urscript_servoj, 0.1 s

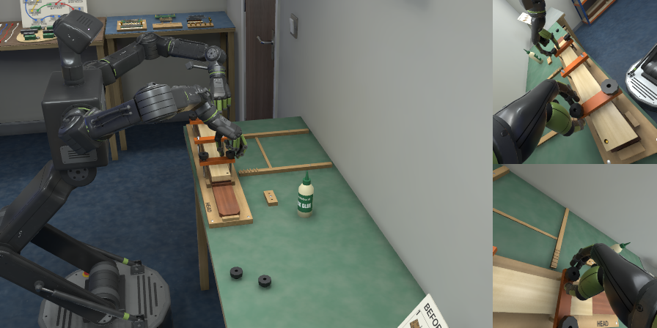R joints 126 37 -123 116 73 -71 96, 491 -162 101, -1 -1 -100, 96 -27 -1, 37, tips 15 21 125, 24 73 125, 6 73 125, -10 40 66, -22 40 59. L joints 105 45 -103 85 131 -68 -60, 494 159 100, 0 1 -100, 4 100 1, 37, tips 15 -21 124, 24 -73 126, 6 -72 125, -10 -40 66, -21 -39 60. Torso joints 336. Base. Camera 235 -1685 916, 17 86 -48, 98 -20 0
servoj([2.1945, 0.6424, -2.1426, 2.0259, 1.2760, -1.2364, 1.6788]) # right
rq_move(156) # right
set_thumb([0.015, 0.021, 0.125]) # right
set_index([0.024, 0.073, 0.125]) # right
set_middle([0.006, 0.073, 0.125]) # right
set_ring([-0.010, 0.040, 0.066]) # right
set_little([-0.022, 0.040, 0.059]) # right
servoj([1.8307, 0.7813, -1.7934, 1.4865, 2.2910, -1.1923, -1.0421]) # left
rq_move(158) # left
set_thumb([0.015, -0.021, 0.124]) # left
set_index([0.024, -0.073, 0.126]) # left
set_middle([0.006, -0.072, 0.125]) # left
set_ring([-0.010, -0.040, 0.066]) # left
set_little([-0.021, -0.039, 0.060]) # left
set_torso([0.336])
set_base([0.000, 0.000, 0.0000])

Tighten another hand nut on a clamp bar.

servoj([2.1799, 0.8000, -2.1386, 2.0378, 1.2859, -0.9719, 1.1831]) # right
rq_move(157) # right
set_thumb([0.015, 0.021, 0.124]) # right
set_middle([0.006, 0.072, 0.125]) # right
set_little([-0.021, 0.040, 0.059]) # right
servoj([1.9251, 0.8621, -1.8978, 1.6640, 2.1586, -0.9531, -0.6405]) # left
rq_move(157) # left
set_middle([0.006, -0.073, 0.125]) # left
set_base([0.000, 0.000, -0.0001])
